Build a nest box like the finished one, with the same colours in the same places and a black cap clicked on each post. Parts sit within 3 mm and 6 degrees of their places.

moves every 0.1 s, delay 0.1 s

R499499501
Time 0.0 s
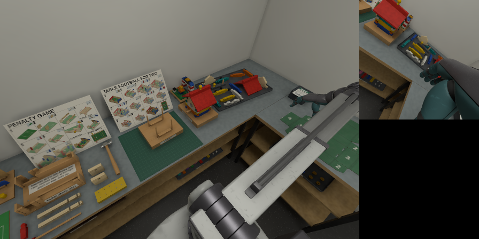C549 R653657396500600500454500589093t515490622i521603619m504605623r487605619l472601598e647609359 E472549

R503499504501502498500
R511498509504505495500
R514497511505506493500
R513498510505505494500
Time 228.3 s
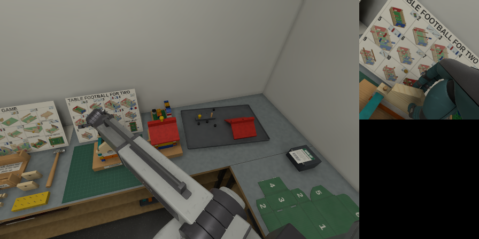C546 R392684407497600503473497596025t515528622i524568623m507568623r491529573l482531564e423632363 E464546

Rr500501503l500501504
Rr500501503l500501503
R500496501r500501503l500501502
R500490501r500501502l500501502
R501483500l500500503
R501479500
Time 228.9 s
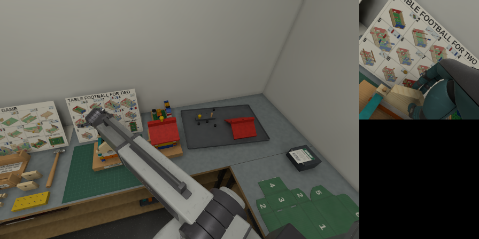C546 R392682407497600503473497596025t515528622i524568623m506568623r491531577l482533568e423630363 E464546

R500482501l500500501
R500488502l500500501
hold
R501499501
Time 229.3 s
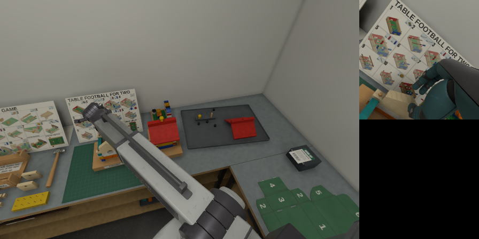C546 R392674407497600503473497596025t515528622i524568623m506568623r491531578l482532570e423624363 E464546

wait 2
Ri500501500
Rt500496501i499506500m500497499
Rt500485502i497517500m499489495
Rt501474502i496527498m499477482
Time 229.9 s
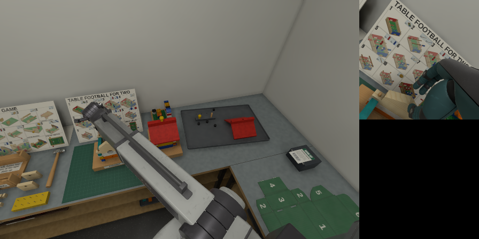C546 R392674407497600503473497596028t515526622i523571623m506566622r491532578l481532570e423624363 E464546

Rt501472500i493528495m500476473
Rt501476498i495520495m501481472
Rt500485498i496510497
Rm501495490
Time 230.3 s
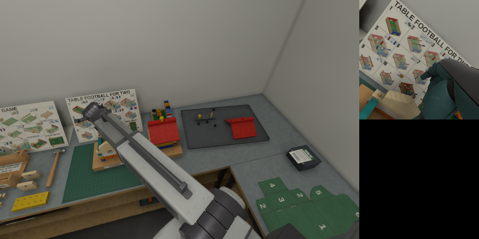C546 R392674407497600503473497596061t516495623i517602619m506539593r491532578l481532570e423624363 E464546

hold
R500499501t500501500i500499501m500499498
R502495501500498499500t500506500i500495502
R505490502500496499500t500509499i500492502
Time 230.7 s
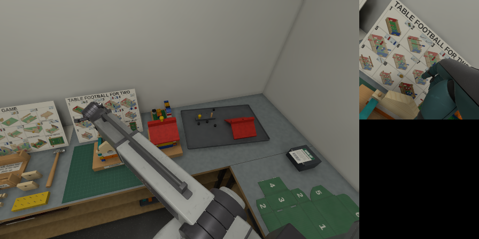C546 R392673407497600503473497596064t515491622i516603619m506536587r491532578l481532570e423624363 E464546

R516487504500492498500t500510500i500491503
R529487507500488497500t500510500i499490502
R541491510499486497500t500511500
R549495514499486497500t500510500i500492501
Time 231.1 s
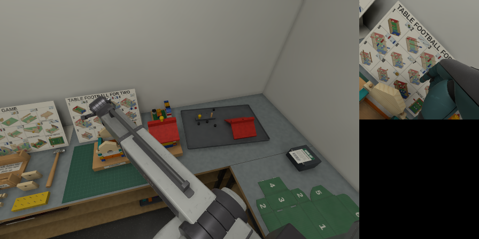C546 R402668409501600503459498591046t515503622i515591622m506536587r491532578l481532570e431619365 E464546

R552499516499487497500t500509500i500492501
R552501517499488497500t500507500i500490501
R551502517499489497500t500506500i500489501
R551503517499490497500t500505500i500489500
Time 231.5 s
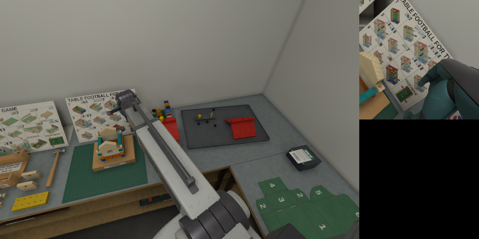C546 R424668415504600502442501582031t515513622i515581623m506536587r491532578l481532570e452618372 E464546

R551505518500490497500t500504500i500491500
R550505519500490498500t500505500
R550506519500491498500t500507500
R550506519501491498500t500497500i500497500
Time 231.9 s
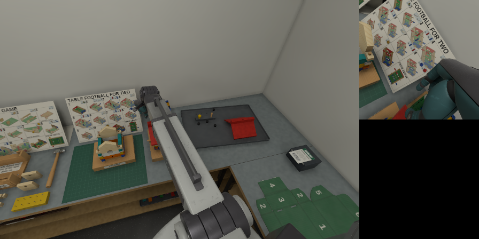C546 R447670423507600502430503572020t515519622i515571623m506536587r491532578l481532570e472618381 E464546

R550506519501491498500t500504499i500492499m500500498r500499498l501500499
R550507519501491498500t500501500i499500500m500500499r500499500l501500500
R549508519502491499500t500505500i500502500m500500501r499500500
R549509518502491499500t500503500m500500501r500500501
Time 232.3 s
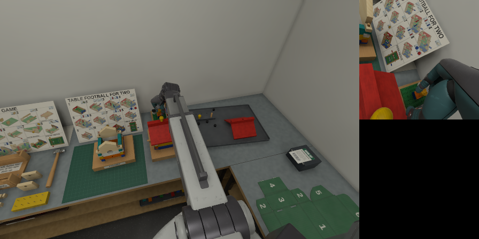C546 R469673432508600505421503561015t515522622i515567623m506536586r491531578l482532570e491621389 E464546

R550509519502491499500
R549510519503491499500
R549511519503491498500r500500499
R548511518503491498500
